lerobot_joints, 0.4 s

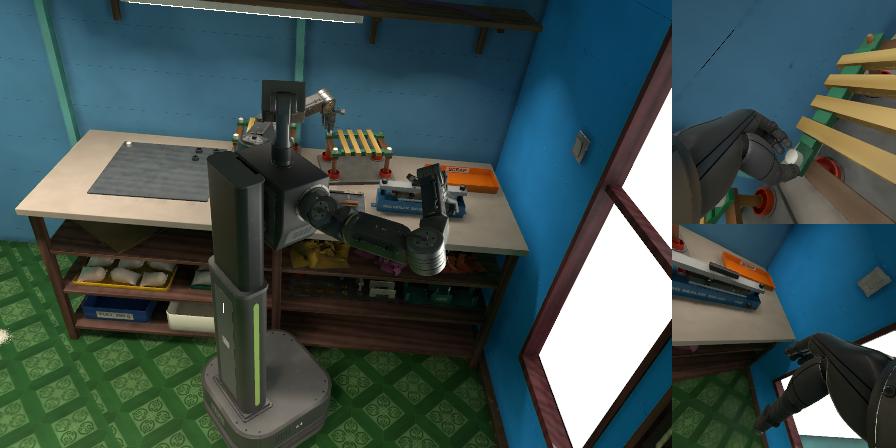R joints 137 79 -121 128 78 -73 50, 452 -301 275, 0 0 -100, 100 0 0, 81, tips 13 -10 103, 18 89 104, 3 90 105, -11 90 102, -24 88 86. L joints 76 50 -61 54 48 -70 42, 661 508 175, 1 0 -100, -78 -63 0, 23, tips 11 -21 105, 18 -56 106, 3 -56 105, -10 -50 102, -23 -51 92. Torso joints 698. Base. Camera -687 -1076 1184, 54 60 -59, 78 -62 8
{"right_j1.pos": 136.9, "right_j2.pos": 79.3, "right_j3.pos": -120.6, "right_j4.pos": 128.1, "right_j5.pos": 78.2, "right_j6.pos": -72.6, "right_j7.pos": 50.2, "right_grip.pos": 100, "right_thumb_x.pos": 12.5, "right_thumb_y.pos": -10.4, "right_thumb_z.pos": 103.3, "right_index_x.pos": 17.7, "right_index_y.pos": 89.0, "right_index_z.pos": 104.3, "right_middle_x.pos": 3.3, "right_middle_y.pos": 89.6, "right_middle_z.pos": 105.3, "right_ring_x.pos": -10.5, "right_ring_y.pos": 89.9, "right_ring_z.pos": 102.2, "right_little_x.pos": -23.7, "right_little_y.pos": 87.8, "right_little_z.pos": 85.8, "left_j1.pos": 75.9, "left_j2.pos": 50.0, "left_j3.pos": -61.3, "left_j4.pos": 53.6, "left_j5.pos": 48.1, "left_j6.pos": -69.5, "left_j7.pos": 41.8, "left_grip.pos": 28, "left_thumb_x.pos": 11.5, "left_thumb_y.pos": -20.9, "left_thumb_z.pos": 104.7, "left_index_x.pos": 18.0, "left_index_y.pos": -56.4, "left_index_z.pos": 106.0, "left_middle_x.pos": 3.2, "left_middle_y.pos": -55.7, "left_middle_z.pos": 105.1, "left_ring_x.pos": -10.4, "left_ring_y.pos": -49.7, "left_ring_z.pos": 102.4, "left_little_x.pos": -23.5, "left_little_y.pos": -51.2, "left_little_z.pos": 92.1, "t1.pos": 697.9, "forward.pos": 0.0, "left.pos": 0.0, "turn_left.pos": 0.0}

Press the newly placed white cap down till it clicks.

{"right_j1.pos": 137.0, "right_j2.pos": 79.2, "right_j3.pos": -120.5, "right_j4.pos": 127.9, "right_j5.pos": 78.4, "right_j6.pos": -72.6, "right_j7.pos": 50.1, "right_grip.pos": 100, "right_thumb_x.pos": 12.5, "right_thumb_y.pos": -10.3, "right_thumb_z.pos": 103.3, "right_index_x.pos": 17.8, "right_index_y.pos": 89.0, "right_index_z.pos": 104.3, "right_middle_x.pos": 3.3, "right_middle_y.pos": 89.6, "right_middle_z.pos": 105.3, "right_ring_x.pos": -10.6, "right_ring_y.pos": 89.9, "right_ring_z.pos": 102.2, "right_little_x.pos": -23.7, "right_little_y.pos": 87.8, "right_little_z.pos": 85.8, "left_j1.pos": 75.0, "left_j2.pos": 53.3, "left_j3.pos": -64.3, "left_j4.pos": 60.5, "left_j5.pos": 49.4, "left_j6.pos": -70.2, "left_j7.pos": 46.5, "left_grip.pos": 35, "left_thumb_x.pos": 12.5, "left_thumb_y.pos": -18.9, "left_thumb_z.pos": 104.7, "left_index_x.pos": 18.0, "left_index_y.pos": -59.8, "left_index_z.pos": 105.0, "left_middle_x.pos": 3.2, "left_middle_y.pos": -59.5, "left_middle_z.pos": 105.1, "left_ring_x.pos": -10.4, "left_ring_y.pos": -60.3, "left_ring_z.pos": 102.4, "left_little_x.pos": -23.5, "left_little_y.pos": -62.2, "left_little_z.pos": 92.1, "t1.pos": 697.2, "forward.pos": -0.1, "left.pos": 0.2, "turn_left.pos": 0.0}
